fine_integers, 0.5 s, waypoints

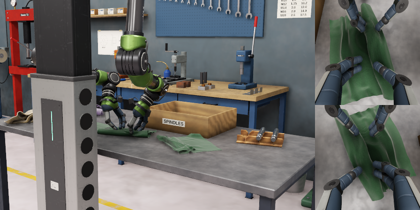R 247 -51 31, 8 42 -90, 100 0 8, 24, tips 0 -21 145, 12 20 146, -12 21 146. L 247 50 32, 8 -43 -90, -100 0 -9, 24, tips 0 21 145, 12 -20 146, -12 -20 146. Base. Camera -1112 -1195 458, 79 59 -17, 60 -80 0
24687,-5109,3137,-19932,-20258,-5315,2443,0,-2093,14543,1151,2031,14633,-1151,2089,14628,24664,5028,3225,19882,-20331,5375,2409,0,2139,14522,1152,-1993,14642,-1152,-1967,14627,0,0,0

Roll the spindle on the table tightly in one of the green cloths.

23041,-5095,3112,-19946,-20267,-5345,2370,0,-2065,14544,1151,2043,14627,-1152,1927,14632,22994,5062,3192,19877,-20332,5383,2425,0,2146,14518,1151,-2005,14636,-1152,-1978,14622,2,0,-1
